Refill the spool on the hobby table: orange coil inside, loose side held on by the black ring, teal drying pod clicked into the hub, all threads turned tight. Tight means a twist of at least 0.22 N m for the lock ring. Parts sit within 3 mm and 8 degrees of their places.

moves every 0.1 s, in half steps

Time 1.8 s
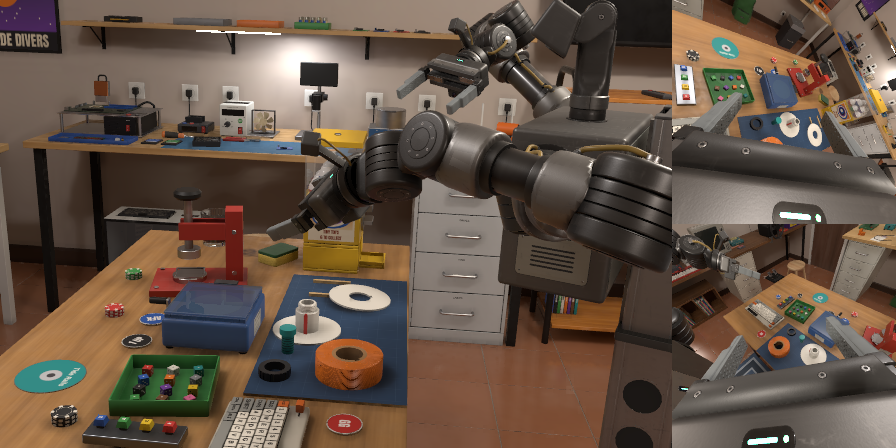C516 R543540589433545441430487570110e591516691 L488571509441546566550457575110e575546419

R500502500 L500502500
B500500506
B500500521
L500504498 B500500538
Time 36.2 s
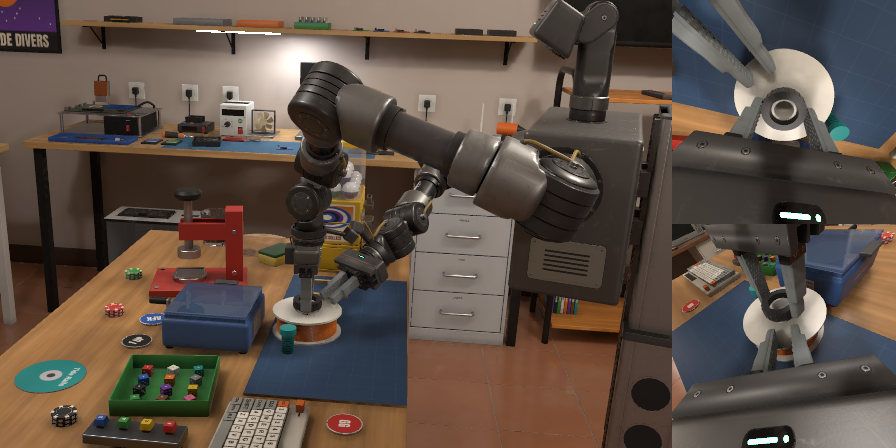C516 R501643596433542438432500574020e571593695 L491643588500600500496500400065e499537538

L500502500500454500500
L500502502500412500500
L498502502500386500500
L498504500500382500500
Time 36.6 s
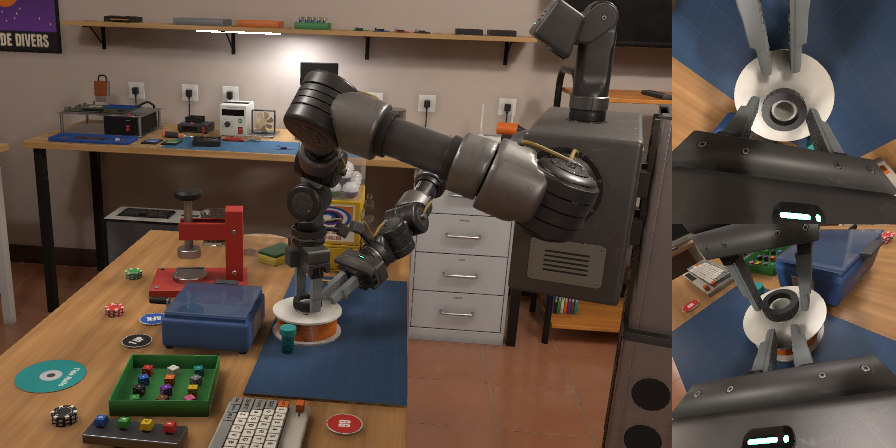C516 R501643596433542438432500574020e571593695 L491643588500600500542500409066e497540537

L498502500500382500500
L500502500500382500500
L500502500500380500500e492514487
L500502500500380500500
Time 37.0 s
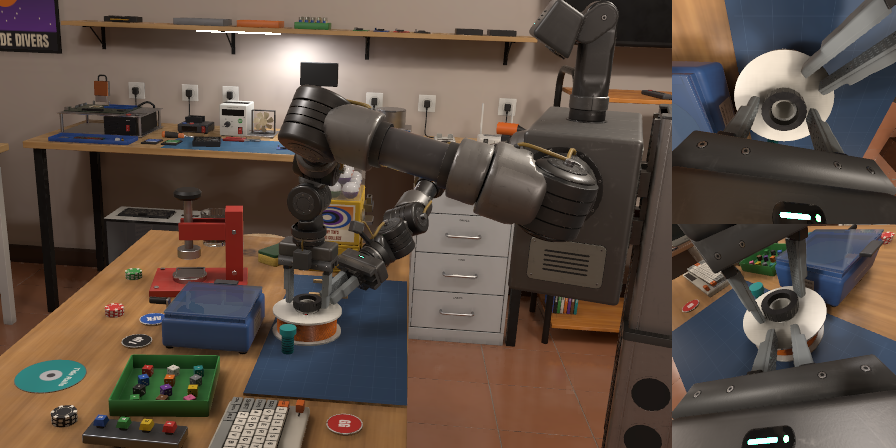C516 R501643596433542438432500574020e571593695 L491643588500600501598500478066e495545534

L500502500500382500500
L500504500500382500500
L498504500500382500500
L500504500500380500500
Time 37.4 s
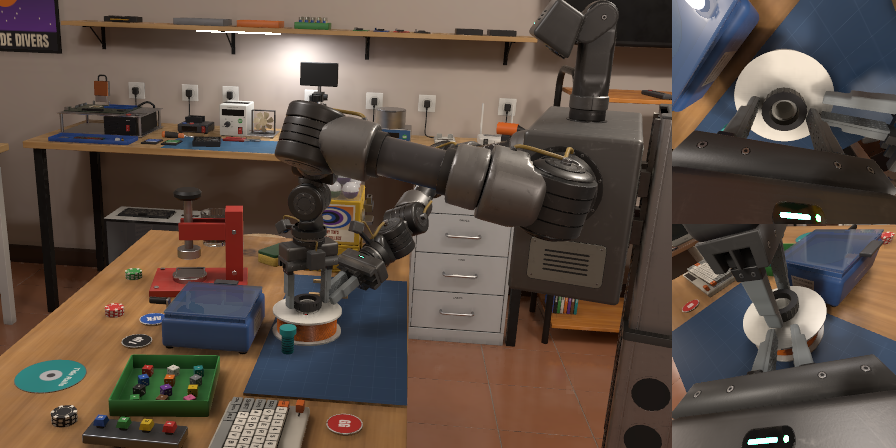C516 R501643596433542438432500574020e571593695 L491643588500600500584500555066e493550532

L500502500500382500500e498506498
L500502500500382500500e502492502
L500502502500382500500
L500502502500380500500e502488500
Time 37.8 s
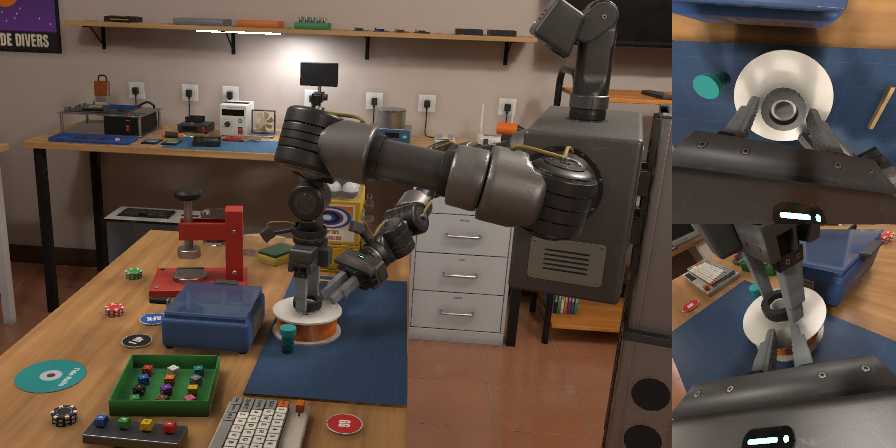C516 R501643596433542438432500574020e571593695 L491643588499600500518500598066e493552532

L500504500500380500500
L498502500500382500500e504484503
L500504500500382500500e502494502
L500502500500382500500e502494502
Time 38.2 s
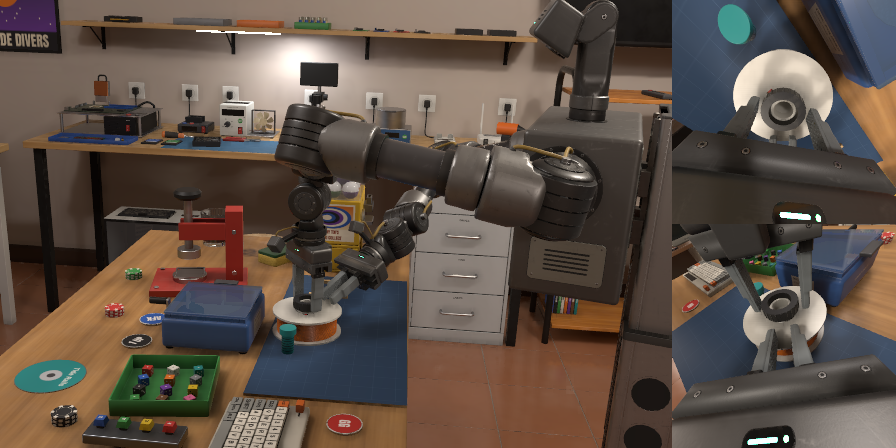C516 R501643596433542438432500574020e571593695 L491643588499600500441500581066e493551532

L500504500500382500500e502494502
L498502500500388500500
L500502500500426500500
hold
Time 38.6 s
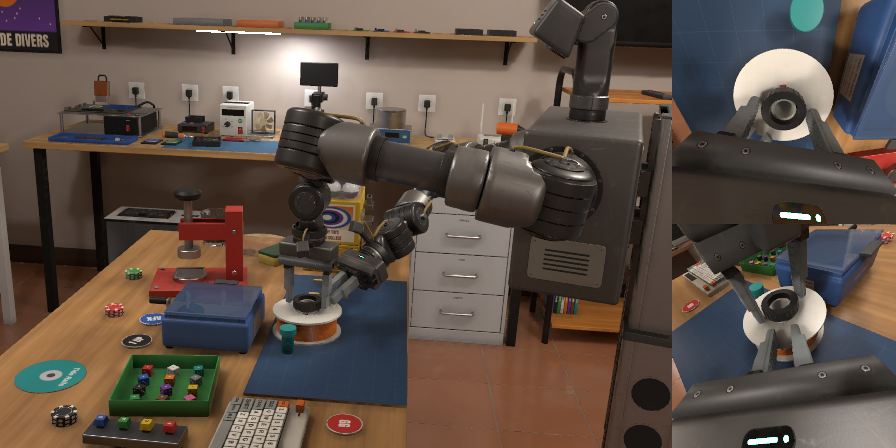C516 R501643596433542438432500574020e571593695 L491643588499600499405500531066e493552532

hold
L498502500500500500481
hold
hold
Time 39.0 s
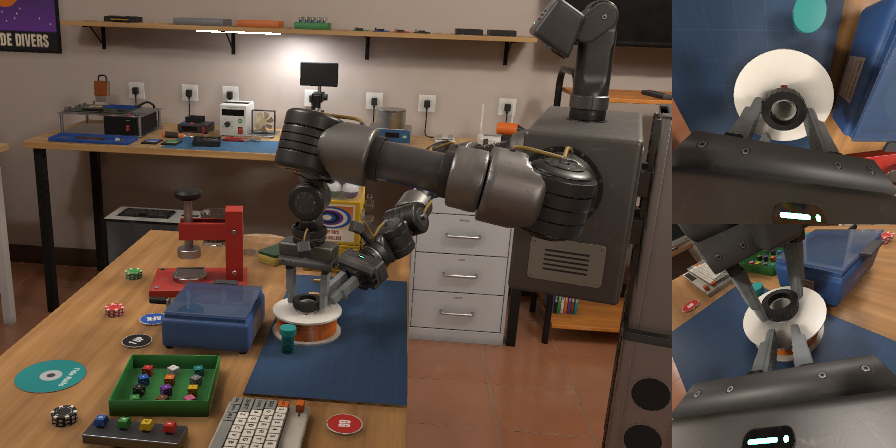C516 R501643596433542438432500574020e571593695 L491643588500600499405500531057e493552532

hold
L500504500500508500500
L500504500500546500500e504476501
L500504500500590500500
